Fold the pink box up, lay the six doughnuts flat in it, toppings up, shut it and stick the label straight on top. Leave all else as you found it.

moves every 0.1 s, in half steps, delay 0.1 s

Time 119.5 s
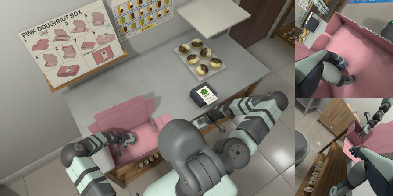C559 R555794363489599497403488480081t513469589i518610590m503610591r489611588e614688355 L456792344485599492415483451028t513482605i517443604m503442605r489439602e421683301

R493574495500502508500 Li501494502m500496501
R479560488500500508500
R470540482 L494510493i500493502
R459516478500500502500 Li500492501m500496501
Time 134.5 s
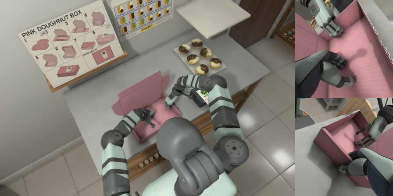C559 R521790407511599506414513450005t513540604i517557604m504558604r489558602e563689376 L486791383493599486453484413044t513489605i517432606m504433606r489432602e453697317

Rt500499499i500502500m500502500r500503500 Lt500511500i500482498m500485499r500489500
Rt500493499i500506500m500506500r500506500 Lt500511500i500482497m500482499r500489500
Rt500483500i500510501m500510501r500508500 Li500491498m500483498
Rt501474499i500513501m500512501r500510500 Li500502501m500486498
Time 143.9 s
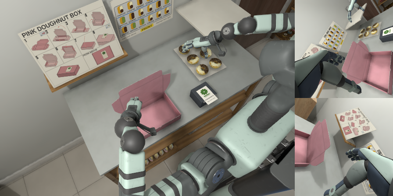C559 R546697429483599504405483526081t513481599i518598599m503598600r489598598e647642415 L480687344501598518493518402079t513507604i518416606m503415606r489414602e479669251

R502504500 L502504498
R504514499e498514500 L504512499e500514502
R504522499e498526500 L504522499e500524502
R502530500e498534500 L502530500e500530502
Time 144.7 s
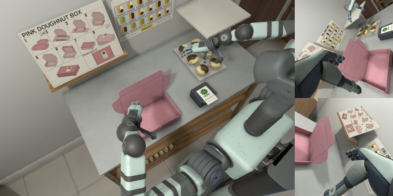C559 R546707429483599504405483526081t513481599i518598599m503598600r489598598e647652415 L480697344501598518493518402079t513507604i518416606m503415606r489414602e479679251

R504544497e498544502 L504544499e498544500
R504542497e498540502 L504540499e498540500
R502538500e498538500 L502538498e500538500
R502538500e498540500 L502538498e500538500
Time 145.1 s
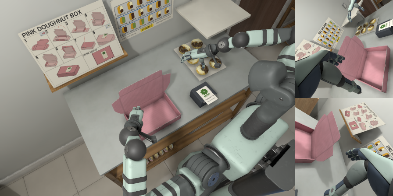C559 R546718429483599504405483526081t513481599i518598599m503598600r489598598e647661415 L480708344502598518493518402079t513507604i518416606m503415606r489414602e479689251

R502536500e498540500 L502536500e498538502
R502538498e498540500 L502538500e498538502
R502538498e498540500 L502538500e500538502
R504540499e498540500 L504540499e500540500
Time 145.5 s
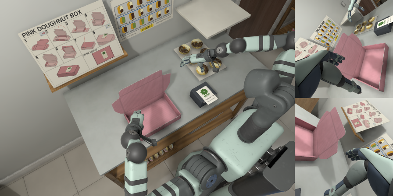C559 R546726429483599504405483526081t513481599i518598599m503598600r489598598e646670415 L480716344502598518493518402079t513507604i518416606m503415606r489414602e479698251

R504540499e498538500 L504538497e500540500
R502538500e498538500 L502536498e500538502
R502538500e498540500 L502538500e500538502
R502538498e498540500 L502538500e500538502
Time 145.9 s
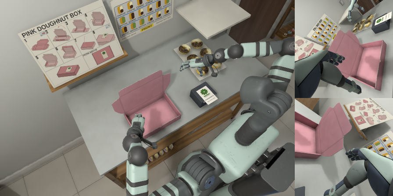C559 R546735429483599504405483526081t513481599i518598599m503598600r489598598e646679415 L480725344501598518493518402079t513507604i518416606m503415606r489414602e479707251

R502538498e498540500 L502540500e500540502
R502540500e498542500 L502540500e500540502
R502542500e498544502 L502542498e500542500
R502540500e498542502 L502540498e500542500
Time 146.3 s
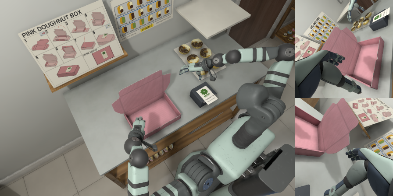C559 R546744429483599504405483526081t513481599i518598599m503598600r489598598e646688415 L480734344501598518493518402079t513507604i518416606m503415606r489414602e479716251

R502538500e498540500 L502538500e498538502
R502538500e500538498 L502538500e498538502
R502540498e498540500 L504538499e500540502
R502540498e498542500 L504540499e500540500
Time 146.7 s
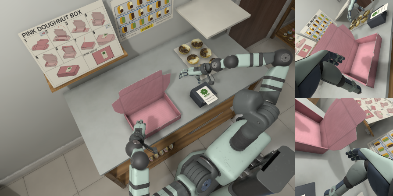C559 R546753429483599504405483526081t513481599i518598599m503598600r489598598e646697415 L480743344501598518493518402079t513507604i518416606m503415606r489414602e479725251

R504540499e500542500 L502540498e500540500
R502534500e500540500 L502534498e498538502
R502528500e500536498 L502528500e499532504
R502520500e500526498 L502520500e499522504
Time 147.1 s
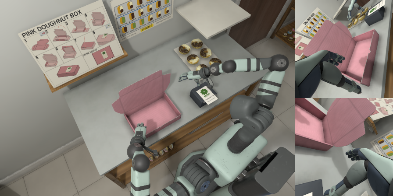C559 R546762429483599504405483526081t513481599i518598599m503598600r489598598e646706415 L480752344501598518493518402079t513507604i518416606m503415606r489414602e479734251

R502510500e498512498 L502508500
Re498502500
hold
hold
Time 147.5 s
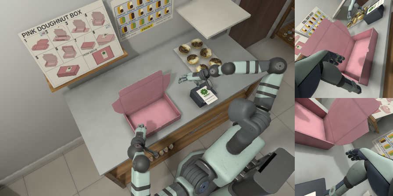C559 R546765429483599504405483526081t513481599i518598599m503598600r489598598e647710415 L480755344502598518493518402079t513507604i518416606m503415606r489414602e479737251

hold
hold
R528490527500500502500
R554484554501498506500e555554509
R564492564502498508500e561578516
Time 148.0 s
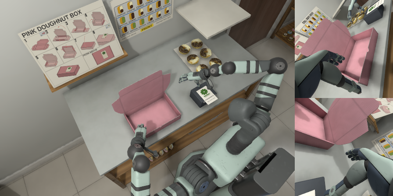C559 R548764431483598504405482526081t513481599i518598599m503598600r489598598e649711415 L480755344502598518493518402079t513507604i518416606m503415606r489414602e479737251

R565506566501498506500e551576512
R563512567501498506500e542572508
R562514565503498505500e537566502
R562518565503498505500
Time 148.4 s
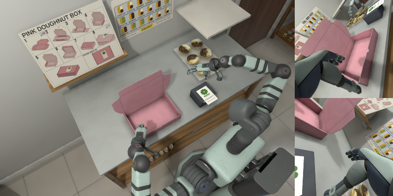C559 R562764446477597505406477524081t513481599i518598599m503598600r489598598e661728417 L480755344501598518493518402079t513507604i518416606m503415606r489414602e479737251

R562518563501498506500 L502500498
R562522563501500506500
R560526561503500505500
R557536558503498504500
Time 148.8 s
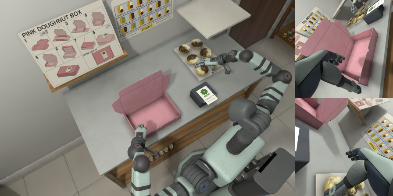C559 R576769460473596506407472523081t513481599i518598599m503598600r489598598e668739416 L480755344501598518493518402079t513507604i518416606m503415606r489414602e479737251

R550540553501498504500
R531526530
R510508508
hold
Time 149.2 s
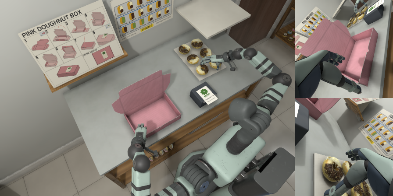C559 R586776471470595506407469521081t513481599i518598599m503598600r489598598e669744415 L480755344501598518493518402079t513507604i518416606m503415606r489414602e479737251

hold
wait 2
R500498498
hold
R500498498
